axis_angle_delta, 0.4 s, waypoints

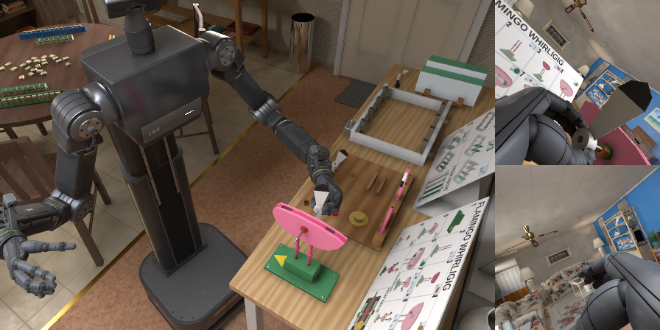R 345 -409 384, 67 70 -24, 73 -58 35, 81, tips 13 -10 103, 18 89 104, 3 90 105, -11 90 102, -24 88 86. L 531 148 219, 19 -98 1, -98 -19 -5, 17, tips 12 -23 104, 20 -53 105, 5 -52 105, -9 -36 47, -18 -35 43. Base. Camera 868 -386 981, -54 47 -70, 69 73 -4

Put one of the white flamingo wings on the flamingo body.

right position: 0.0 0.0 0.0; rotation: -0.28 -0.96 -0.04 0.1
left position: 0.2 -1.3 0.0; rotation: 0.03 0.13 0.99 0.5; gripper: 0.2; thumb: 0.1 -1.1 -0.3; index: -0.1 0.6 -0.2; middle: 0.0 0.5 -0.2; ring: 0.0 0.0 0.0; little: 0.0 0.0 0.0
